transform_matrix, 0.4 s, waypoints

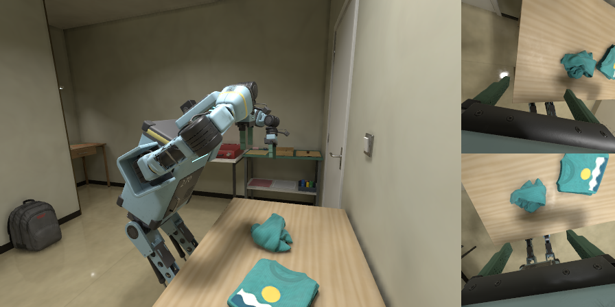R 423 -88 1203, 0 0 -100, 0 -100 0, 110. L 480 300 1070, 8 -29 -95, -4 -96 29, 110. Base. Camera 630 -933 1346, -31 93 -20, 95 31 -2
right matrix: 1.000 0.001 -0.001 0.423 0.001 -1.000 -0.001 -0.088 -0.001 0.001 -1.000 1.203; gripper: 0.110
left matrix: 0.996 -0.043 0.075 0.480 -0.020 -0.957 -0.290 0.300 0.085 0.288 -0.954 1.070; gripper: 0.110
base: 0.000 0.000 0.000

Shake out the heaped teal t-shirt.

right matrix: 1.000 0.000 -0.002 0.423 0.000 -1.000 -0.001 -0.088 -0.002 0.001 -1.000 1.203
left matrix: 0.980 -0.041 0.197 0.486 0.061 -0.873 -0.484 0.304 0.191 0.486 -0.853 1.026
